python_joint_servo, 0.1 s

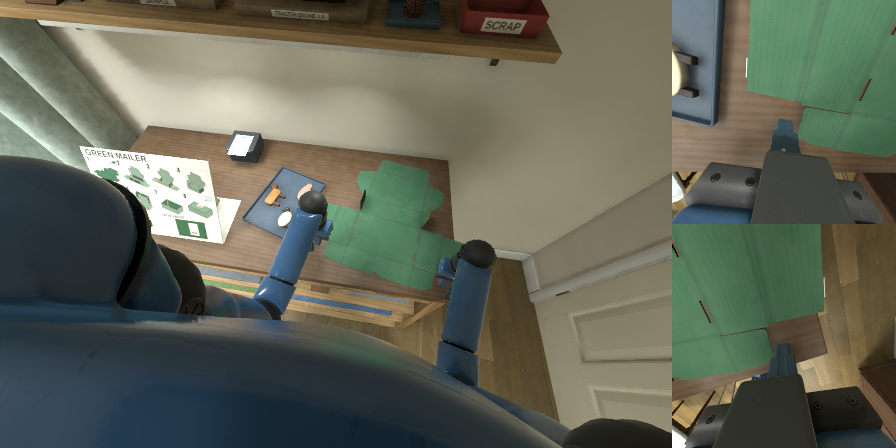R joints 1 -1 103 0 -103 0, 431 -219 38, 0 1 -100, -1 -100 -1, 0. L joints -1 0 103 0 -103 0, 435 209 38, 0 0 -100, -1 -100 0, 0. Torso joints 765. Base. Camera 91 22 834, 47 17 -87, 33 -94 0
right.servo_j([0.014, -0.009, 1.806, 0.007, -1.795, -0.005])
right.gripper.move(0.000)
left.servo_j([-0.017, 0.003, 1.792, 0.001, -1.795, 0.008])
left.gripper.move(0.000)
torso.move(0.765)
base.move(0.000, 0.000, 0.000)

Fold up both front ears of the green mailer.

right.servo_j([0.013, -0.008, 1.803, 0.007, -1.795, -0.004])
left.servo_j([-0.017, 0.002, 1.792, 0.001, -1.797, 0.008])
